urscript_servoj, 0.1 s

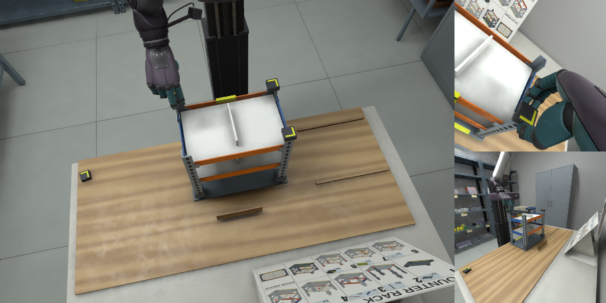R joints 9 44 -41 129 -69 -51 41, 381 -201 314, 0 0 -100, 100 1 0, 26, tips 15 26 124, 24 67 125, 7 67 125, -10 43 56, -22 42 51. Torso joints 973. Base. Camera 932 -136 992, -47 4 -88, 19 98 -5
servoj([0.1638, 0.7607, -0.7205, 2.2458, -1.1979, -0.8924, 0.7095])
rq_move(186)
set_thumb([0.015, 0.026, 0.124])
set_index([0.024, 0.067, 0.125])
set_middle([0.007, 0.067, 0.125])
set_ring([-0.010, 0.043, 0.056])
set_little([-0.022, 0.042, 0.051])
set_torso([0.973])
set_base([0.000, 0.000, 0.0000])

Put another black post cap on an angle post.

servoj([0.1695, 0.7724, -0.7161, 2.2445, -1.1837, -0.8994, 0.6967])
rq_move(225)
set_thumb([0.016, 0.041, 0.120])
set_index([0.023, 0.061, 0.123])
set_middle([0.006, 0.059, 0.122])
set_base([0.000, 0.000, -0.0002])
